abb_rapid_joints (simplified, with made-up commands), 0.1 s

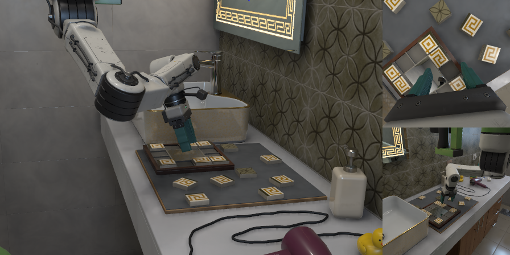R joints 76 67 -104 136 -134 94 79, 650 -41 892, 31 -10 -95, -34 -94 -1, 70. Torso joints 449. Base. Camera 421 -1474 1349, 16 95 -27, 99 -15 3
MoveAbsJ [76.4,67.3,-103.7,136.4,-134.0,93.7,79.5], v10, fine, tool0;
g_MoveTo 69.7;
Set_torso [448.7];
Set_base [0.0,0.0,0.0];

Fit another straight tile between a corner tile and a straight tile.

MoveAbsJ [85.3,69.2,-105.1,135.1,-133.4,91.1,79.1], v400, fine, tool0;
